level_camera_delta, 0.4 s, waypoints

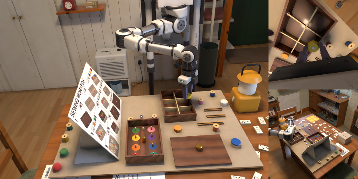R 211 680 933, 0 100 0, 67 0 75, 39. Base. Camera 789, -5 56 83, 100 9 0

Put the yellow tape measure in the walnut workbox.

R419509499500491501495
